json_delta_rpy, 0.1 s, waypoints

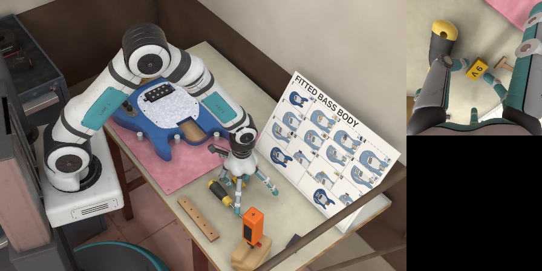R 536 -47 12, 0 0 -100, 99 -15 0, 101, tips 0 -29 147, 113 -37 129, 17 24 147, -69 95 129, -113 -37 129. Base. Camera 119 -972 1354, 21 64 -74, 94 -33 -2

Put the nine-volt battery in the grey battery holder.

{"arm": {"position": {"x": -0.3, "y": 0.1, "z": 0.2}, "thumb": {"thumb_x": 0.0, "thumb_y": 0.2, "thumb_z": -0.1}, "index": {"index_x": -0.3, "index_y": 0.4, "index_z": 0.5}, "middle": {"middle_x": -0.1, "middle_y": 0.1, "middle_z": -0.1}, "ring": {"ring_x": 0.0, "ring_y": 0.0, "ring_z": -0.1}, "little": {"little_x": -0.1, "little_y": 0.0, "little_z": -0.4}}, "base": {"forward": 0.1, "left": 0.4, "turn_left": 0.0}}
